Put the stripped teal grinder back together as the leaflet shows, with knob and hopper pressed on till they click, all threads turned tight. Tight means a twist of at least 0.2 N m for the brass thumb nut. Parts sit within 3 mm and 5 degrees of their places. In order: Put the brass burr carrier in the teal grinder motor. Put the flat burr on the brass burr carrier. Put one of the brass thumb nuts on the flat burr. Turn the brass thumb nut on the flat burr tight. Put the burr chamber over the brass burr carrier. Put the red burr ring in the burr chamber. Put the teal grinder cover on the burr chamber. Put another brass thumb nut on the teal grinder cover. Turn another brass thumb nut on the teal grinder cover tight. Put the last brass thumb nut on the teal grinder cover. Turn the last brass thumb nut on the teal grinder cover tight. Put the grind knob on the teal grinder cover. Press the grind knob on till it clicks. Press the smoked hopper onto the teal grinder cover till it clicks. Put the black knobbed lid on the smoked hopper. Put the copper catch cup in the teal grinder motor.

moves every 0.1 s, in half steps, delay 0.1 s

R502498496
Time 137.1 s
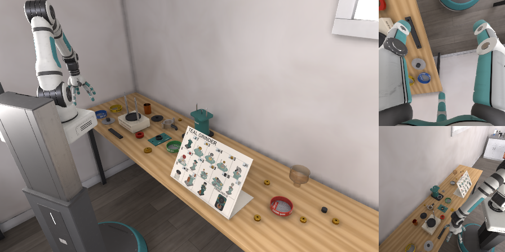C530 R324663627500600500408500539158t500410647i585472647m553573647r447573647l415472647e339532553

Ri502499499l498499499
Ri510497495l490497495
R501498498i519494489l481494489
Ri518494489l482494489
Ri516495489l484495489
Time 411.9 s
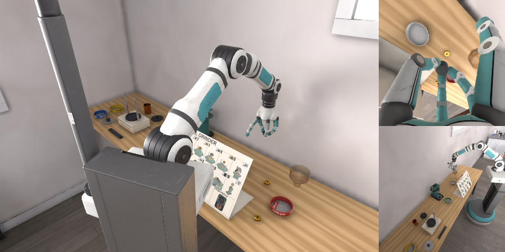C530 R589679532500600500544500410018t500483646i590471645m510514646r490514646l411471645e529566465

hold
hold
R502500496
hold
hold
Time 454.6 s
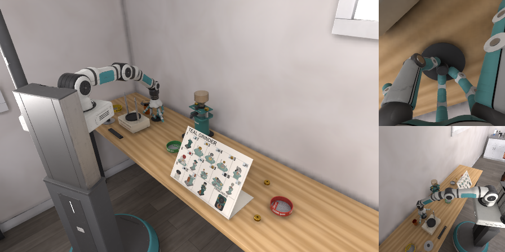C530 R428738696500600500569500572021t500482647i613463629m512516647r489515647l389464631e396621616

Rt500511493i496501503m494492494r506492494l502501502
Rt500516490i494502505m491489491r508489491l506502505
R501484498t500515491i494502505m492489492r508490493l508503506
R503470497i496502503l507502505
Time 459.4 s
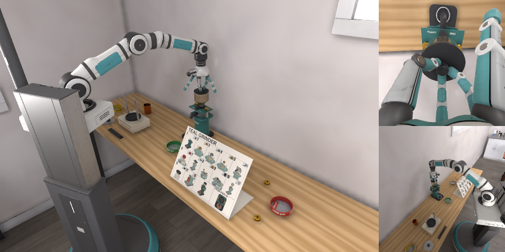C530 R512660636500600500525500597018t500484646i599467640m511515646r490514646l410471644e430574579

R496510498
R496508498
R498508499
R498508499
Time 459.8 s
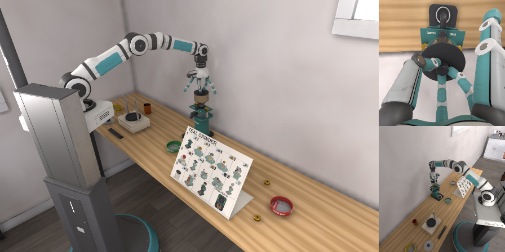C530 R512662636500600500525500597018t500484646i599467640m511515646r490514646l410471644e430574580

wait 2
Rt500511494m494491495r506492495l501500500
R497498497t500504498i501500500m498497498r502497498
Rt500499500m500501500r500501500l499500500
Rl499500500
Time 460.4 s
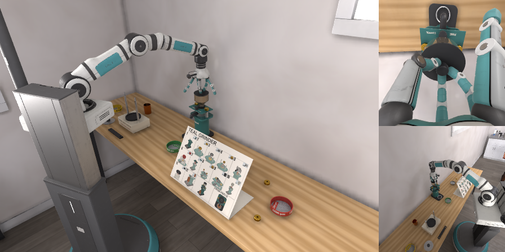C530 R512663636500600500525500597019t500483646i599468641m511515646r490514646l411471645e430575580

Rt500499500m500501500r500501500
Ri499500501m501501500r499501500
Rt500497500m502502500r498502500
Rt500496499i499500501m502503499r498503499
Ri501500499m501502500r498502500l499500499
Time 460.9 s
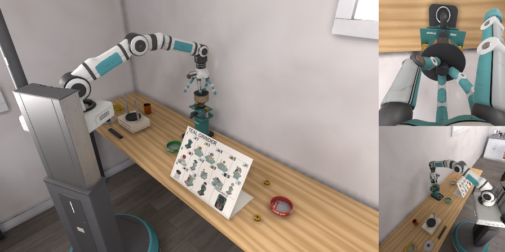C530 R512663636500600500525500597025t500480646i599467641m513517646r488516646l410471645e430575580

Rt500498500i507498495m501501500r499502500l489496493
Rt500498501i509497493r499501501l484495491
R498494499i508498494r499501501l484495490
R498480499t500499501i509497492r499501501l489496491
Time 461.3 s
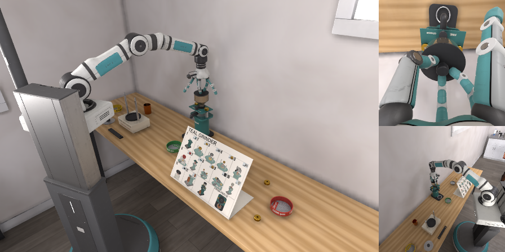C530 R512663636500600500525500597030t500477646i604466637m514519646r487518646l397467637e430575580

R496466500l495498496
R493464501500498500500i507498494l494498494
R489474506t500498500i506498494m501502501r499502500l496499497
R478484521500494500500t500495500i504499496m503505501r497505500l497499497
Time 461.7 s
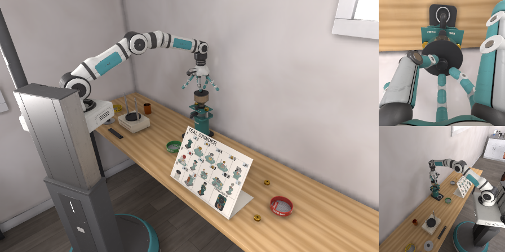C530 R512658636500600500524500597031t500476647i609465633m514519646r486519647l390465632e430573579

R464492535501492498500t500491500i503499497m505508500r495507500
R449496550501490498500t500490500i504499496m507509500r493509500
R436498560500486500500t500489500i504499496m507509500r493509500
R428502570500484500500t500489500m507510500r493510500
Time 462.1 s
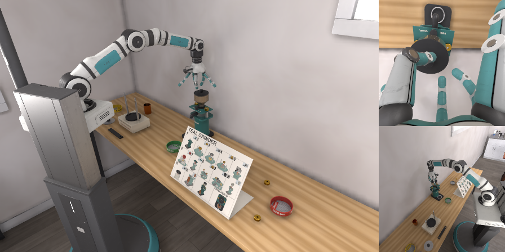C530 R503656645500600500517500598051t500466647i611464631m519527646r481527647l388464629e424570584

R424508575500484500500t500490500m506509500r494508500
R422514574500482500500t500494500i502499498m504506500
R423518572500482500500
R424524570503488499500i503499497
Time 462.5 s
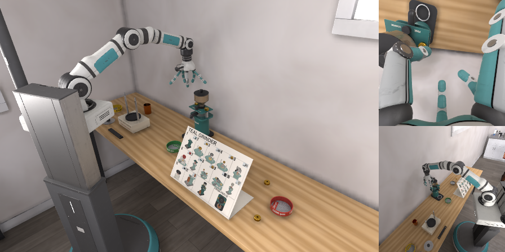C530 R487659661500600500504500600073t500455647i611464631m526536647r474536647l387464629e417570592

R423532566506496496500
R423540561510502496500
R424548558513508495500
R427556550514510493500
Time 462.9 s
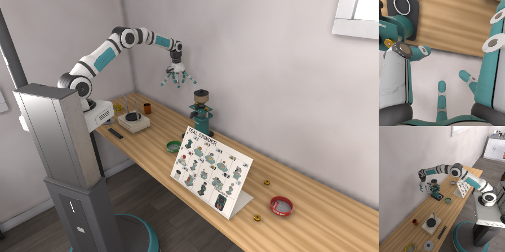C530 R473665674503600503502497600074t500455647i611464631m526537647r474536647l387464629e412569596

R427562546514512493500
R426558548515512495500
R424554549517510496500
R423550550517508496500
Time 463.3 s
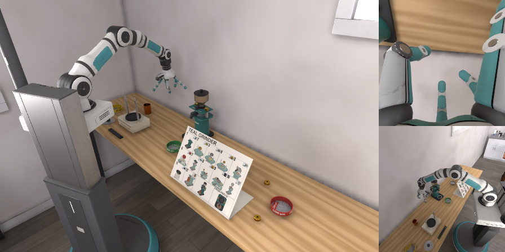C530 R457678686508599513510486599074t500455647i611464631m526537647r474536647l387464629e404569601

R420548552516508498500
R422548552515510500500
R422548552517510501500
R423550550517510501500
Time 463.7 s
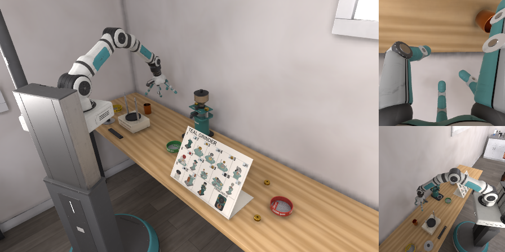C530 R440690698511597523516475595074t500455647i611464631m526537647r474536647l387464629e397572607

R424552549518508503500
R426554549518508503500
R426552549517508505500
R428552548511502505500
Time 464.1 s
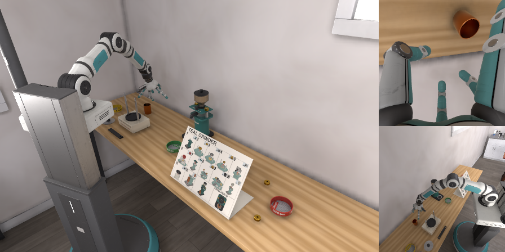C530 R424701710512593534523464590074t500455647i611464631m526537647r474536647l387464629e390579613

R434550544506494502500
R447542534502492501500
R459534526503492499500
R474526515
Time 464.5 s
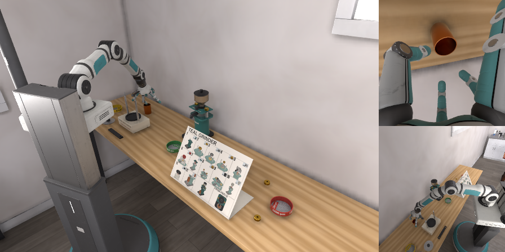C530 R409712720510592539523460589074t500455647i611464631m526537647r474536647l387464629e384591618

R487520505
R496508500
R499502497499498502500
hold
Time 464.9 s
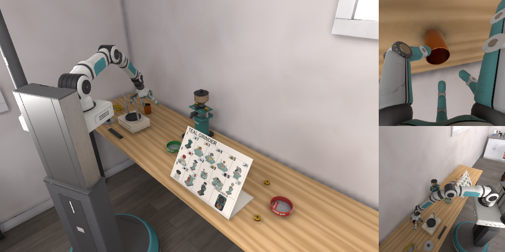C530 R405717723509591540520459589074t500455647i611464631m526537647r474536647l387464629e382596620

R503498499500500500500
hold
hold
R500496496
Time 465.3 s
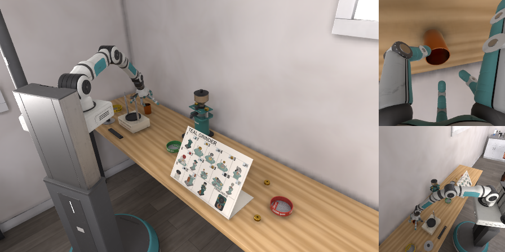C530 R405717723509591539520460589074t500455647i611464631m526537647r474536647l387464629e382597620

hold
R501506498
R503524499
R504540500
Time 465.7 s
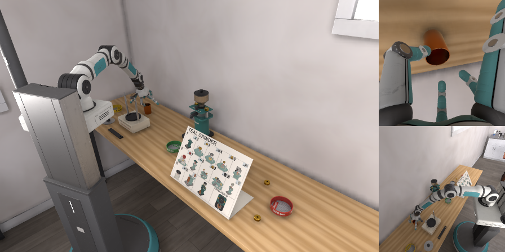C530 R405719723509591539520460589074t500455647i611464631m526537647r474536647l387464629e382599620

R503550499
R501546498
R502536496
R502522496
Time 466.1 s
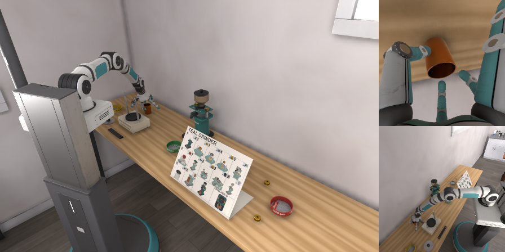C530 R405728723509592539520460589074t500455647i611464631m526537647r474536647l387464629e382607620

hold
R501500498
Rt500502500i502499498m499498500r501499500
Rt500505500m497496500r503496500
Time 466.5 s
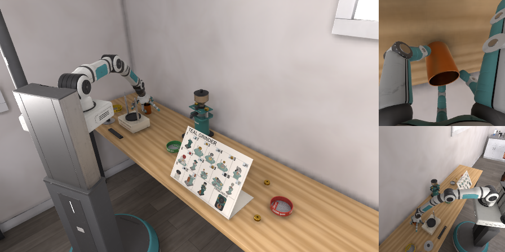C530 R406731723509591539520459589074t500455647i611464631m526537647r474536647l387464629e382610620

Rt500509500m495493500r505493500
Rt500510500m494491500r506491500
Rt500505500m498496500r502497500
Rt500502499i499500501m499499499r501498499l501500501
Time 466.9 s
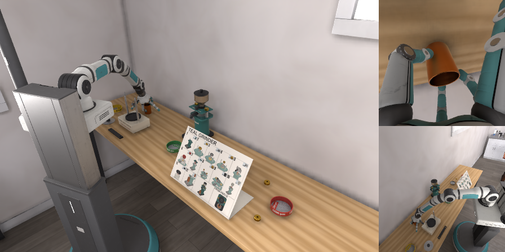C530 R406731723509591539520460589059t500463647i613463629m522530647r478531647l387464629e382610620

Rt500506496i496501504m497496497r503495497l506502505
Rt500510496i493503506m495494497r505493497
R502496496i493503506l506502505
R502484496t500510497i494502505m495493498r506492497l506502505
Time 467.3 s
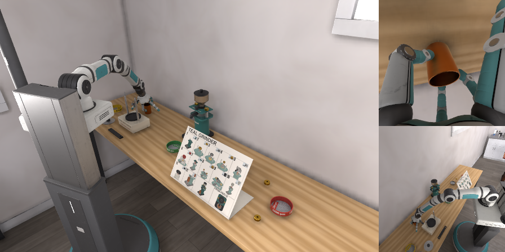C530 R406731723509591539520460589057t500464646i609464632m522530646r478530646l392465633e382610620

R502474494i494502505l506502505
R511474485500502500500i494502504m494493497l506502504
R520478472500504500500i495502504r506493498l506502504
R533480455500506500500i497501502l507502504
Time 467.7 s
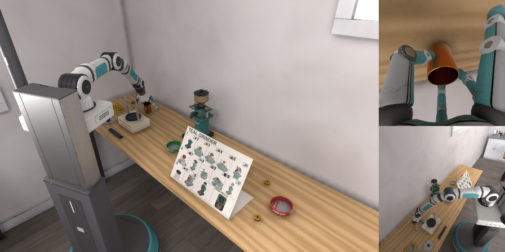C530 R407727721510591539521460589054t500466645i601468639m521528646r478529646l400468639e384603620

R545478443502508501500i496501502m494495498l507502504
R557478430500512500500i499500501m493495498r507494497l506502503
R562478422500514500500i498501501l505502503
R564478418500514500500i497501502l505501502
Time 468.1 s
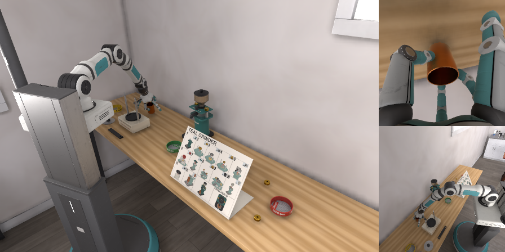C530 R416724711512591539526459587054t500466645i597468641m521529646r478529646l406470643e388594617

R567480417500514500500i498500501
R567480415500516500500i498500501
R567482415500516500500
R567484415500516500500
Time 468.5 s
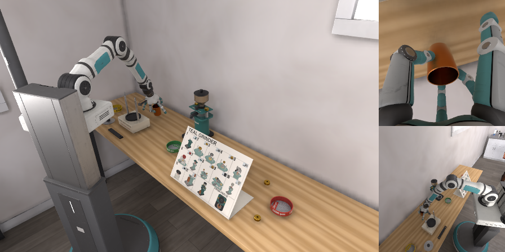C530 R430720693516591538536459584054t500466645i595469643m521529646r479529646l411471645e396582612

R566488413500516500500
R563494411500516500500
R558500411500516500500
R550506406500516500500
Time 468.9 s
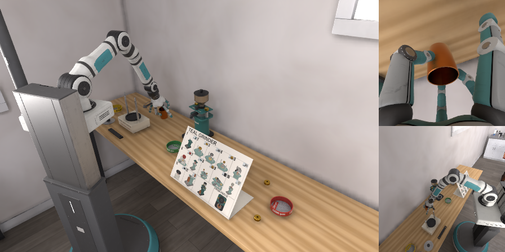C530 R444718675521591536546459579054t500466645i594469643m521529646r479529646l411471645e404575605

R541510400500516500500
R538506397500516500500i499501500m492495498r508495497
R539500395500518500500
R540496398500520500500i498501501m492495497
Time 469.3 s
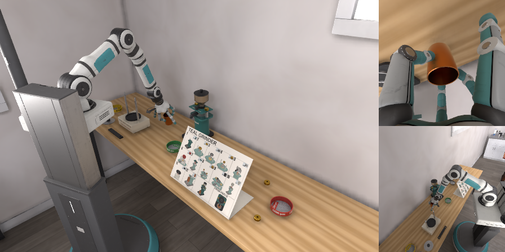C530 R453720655525591533555458573054t500466645i594469643m521529646r479529646l411471645e411571598

R543492401500520500500i497501501
R547492402500520500500
R550492404501520498500i497501501
R554494410499520497500
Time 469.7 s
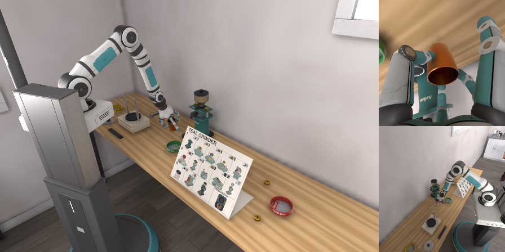C530 R464718631530591529566458562054t500466645i590471644m521529646r479529646l411471645e420566586

R563496420498518499500
R566500440500514500500
R563504463500510500500
R549506486
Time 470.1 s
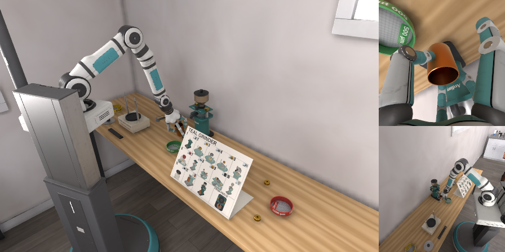C530 R476718616533591526572458555054t500466645i589471645m521529646r479529646l411471645e426566579

R532508500
R516504504
R504500500t500507498m491496497r509494497
R501496498501500498500
